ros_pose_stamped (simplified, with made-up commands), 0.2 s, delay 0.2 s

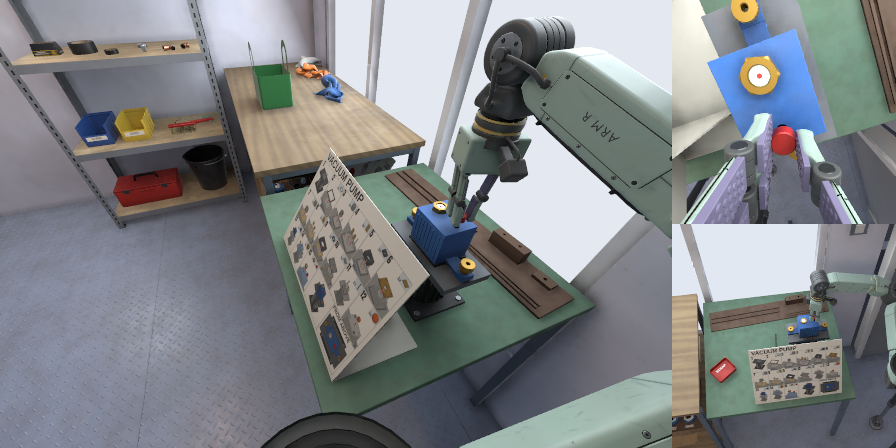R 622 -227 270, 0 0 -100, 1 -100 0, 18. Base. Head 0 42. Camera 239 0 585, 74 0 -67, 0 -100 0
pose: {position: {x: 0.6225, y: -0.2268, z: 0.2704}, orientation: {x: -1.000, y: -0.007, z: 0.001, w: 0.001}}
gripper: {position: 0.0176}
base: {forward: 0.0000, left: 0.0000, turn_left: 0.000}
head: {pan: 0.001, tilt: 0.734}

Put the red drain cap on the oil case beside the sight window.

pose: {position: {x: 0.6220, y: -0.2263, z: 0.2587}, orientation: {x: -1.000, y: -0.007, z: 0.001, w: 0.001}}
gripper: {position: 0.0001}
